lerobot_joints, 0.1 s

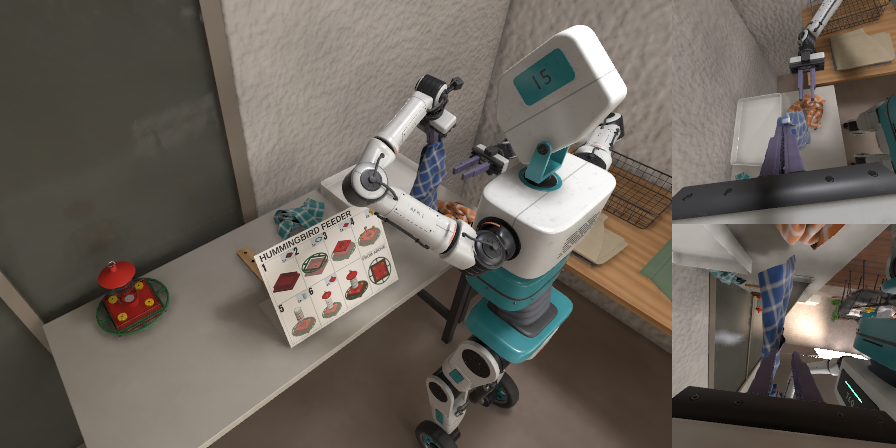R joints 91 80 -120 112 9 55 -123, 374 -151 239, 9 100 0, -100 9 0, 28. L joints 122 34 -79 105 -64 77 -9, 406 -2 422, 24 -49 -83, -97 -10 -22, 3. Torso joints 400. Base. Camera -254 923 1120, 55 -46 -69, -64 -77 0
{"right_j1.pos": 91.3, "right_j2.pos": 80.2, "right_j3.pos": -120.0, "right_j4.pos": 112.3, "right_j5.pos": 9.1, "right_j6.pos": 55.0, "right_j7.pos": -123.0, "right_grip.pos": 22, "left_j1.pos": 121.7, "left_j2.pos": 34.0, "left_j3.pos": -78.9, "left_j4.pos": 104.8, "left_j5.pos": -64.1, "left_j6.pos": 76.7, "left_j7.pos": -8.8, "left_grip.pos": 2, "t1.pos": 400.3, "forward.pos": 0.0, "left.pos": 0.0, "turn_left.pos": 0.0}

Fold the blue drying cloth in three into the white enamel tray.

{"right_j1.pos": 93.4, "right_j2.pos": 73.9, "right_j3.pos": -119.8, "right_j4.pos": 108.2, "right_j5.pos": 9.6, "right_j6.pos": 58.0, "right_j7.pos": -120.5, "right_grip.pos": 22, "left_j1.pos": 121.7, "left_j2.pos": 34.0, "left_j3.pos": -78.9, "left_j4.pos": 104.8, "left_j5.pos": -64.1, "left_j6.pos": 76.7, "left_j7.pos": -8.8, "left_grip.pos": 0, "t1.pos": 400.4, "forward.pos": 0.0, "left.pos": -0.1, "turn_left.pos": 0.0}
